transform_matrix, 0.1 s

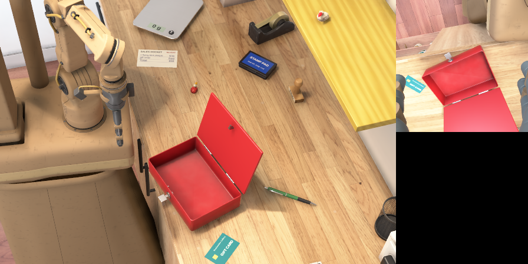R 150 -181 308, 0 0 -100, 0 100 0, 106, tips 0 -63 122, 10 62 123, -10 62 123. Camera 164 -1184 1518, 11 61 -78, 99 -15 2
matrix: -1.000 0.000 0.002 0.150 0.000 1.000 -0.002 -0.181 -0.002 -0.002 -1.000 0.308; gripper: 0.106; thumb: 0.000 -0.063 0.122; index: 0.010 0.062 0.123; middle: -0.010 0.062 0.123

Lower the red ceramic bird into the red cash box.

matrix: -0.999 -0.053 0.004 0.154 -0.053 0.999 -0.002 -0.177 -0.003 -0.002 -1.000 0.305; thumb: 0.000 -0.060 0.122; index: 0.010 0.059 0.123; middle: -0.010 0.059 0.123
